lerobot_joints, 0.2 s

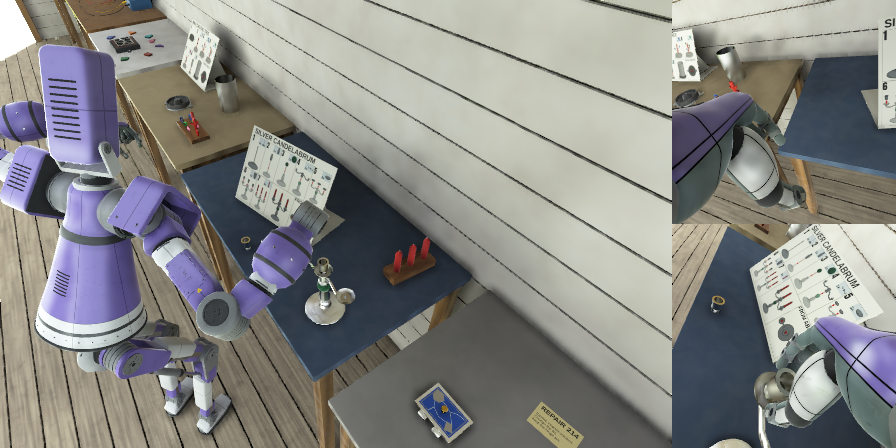R joints -40 59 87 110 111 -86 -44, 272 -484 200, 0 -1 -100, 80 60 -1, 42, tips 15 18 124, 24 75 125, 7 76 125, -10 40 65. L joints 66 108 -29 139 92 -50 57, 381 264 252, 4 -34 -94, -100 -9 -1, 37, tips 15 -11 124, 15 -82 125, 6 -44 74, -10 -40 66. Torso joints 444. Base. Camera -386 -907 1035, 65 31 -70, 43 -90 -1
{"right_j1.pos": -40.4, "right_j2.pos": 59.4, "right_j3.pos": 87.2, "right_j4.pos": 110.0, "right_j5.pos": 110.5, "right_j6.pos": -85.8, "right_j7.pos": -43.9, "right_grip.pos": 44, "right_thumb_x.pos": 15.1, "right_thumb_y.pos": 18.0, "right_thumb_z.pos": 124.3, "right_index_x.pos": 23.8, "right_index_y.pos": 75.4, "right_index_z.pos": 125.0, "right_middle_x.pos": 6.6, "right_middle_y.pos": 75.6, "right_middle_z.pos": 125.4, "right_ring_x.pos": -9.8, "right_ring_y.pos": 40.0, "right_ring_z.pos": 65.4, "left_j1.pos": 65.7, "left_j2.pos": 107.8, "left_j3.pos": -29.0, "left_j4.pos": 139.3, "left_j5.pos": 91.7, "left_j6.pos": -49.7, "left_j7.pos": 57.0, "left_grip.pos": 38, "left_thumb_x.pos": 15.1, "left_thumb_y.pos": -11.0, "left_thumb_z.pos": 123.9, "left_index_x.pos": 15.5, "left_index_y.pos": -82.0, "left_index_z.pos": 125.5, "left_middle_x.pos": 6.4, "left_middle_y.pos": -43.8, "left_middle_z.pos": 74.3, "left_ring_x.pos": -10.0, "left_ring_y.pos": -39.9, "left_ring_z.pos": 65.8, "t1.pos": 444.2, "forward.pos": 0.0, "left.pos": 0.0, "turn_left.pos": 0.0}

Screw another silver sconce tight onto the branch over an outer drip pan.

{"right_j1.pos": -38.2, "right_j2.pos": 67.7, "right_j3.pos": 82.7, "right_j4.pos": 99.6, "right_j5.pos": 118.7, "right_j6.pos": -98.0, "right_j7.pos": -68.4, "right_grip.pos": 45, "right_thumb_x.pos": 14.8, "right_thumb_y.pos": 17.6, "right_thumb_z.pos": 124.3, "right_index_x.pos": 23.8, "right_index_y.pos": 75.1, "right_index_z.pos": 125.0, "right_middle_x.pos": 6.6, "right_middle_y.pos": 75.6, "right_middle_z.pos": 125.3, "right_ring_x.pos": -9.7, "right_ring_y.pos": 40.2, "right_ring_z.pos": 65.7, "left_j1.pos": 65.7, "left_j2.pos": 107.8, "left_j3.pos": -29.0, "left_j4.pos": 139.2, "left_j5.pos": 91.8, "left_j6.pos": -49.7, "left_j7.pos": 56.9, "left_grip.pos": 38, "left_thumb_x.pos": 15.1, "left_thumb_y.pos": -11.1, "left_thumb_z.pos": 123.9, "left_index_x.pos": 15.5, "left_index_y.pos": -82.1, "left_index_z.pos": 125.5, "left_middle_x.pos": 6.4, "left_middle_y.pos": -43.8, "left_middle_z.pos": 73.8, "left_ring_x.pos": -10.0, "left_ring_y.pos": -40.5, "left_ring_z.pos": 65.0, "t1.pos": 444.2, "forward.pos": -0.1, "left.pos": -0.1, "turn_left.pos": 0.0}
